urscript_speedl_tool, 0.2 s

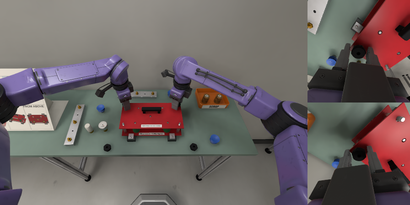R 111 527 412, 0 100 0, -54 0 -84, 41. L -133 528 410, 0 100 0, 43 0 -90, 41. Base. Head 0 52. Camera 637, 0 78 62, 100 0 0

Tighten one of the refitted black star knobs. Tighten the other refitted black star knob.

speedl(in_tool([0.002, 0.002, 0.005, 0.00, 0.00, -0.12]), a=5) # right
rq_move(253) # right
speedl(in_tool([-0.002, -0.001, 0.001, 0.00, -0.01, -0.13]), a=5) # left
rq_move(252) # left
set_base([0.000, 0.000, 0.00])
set_head([0.00, 0.00])
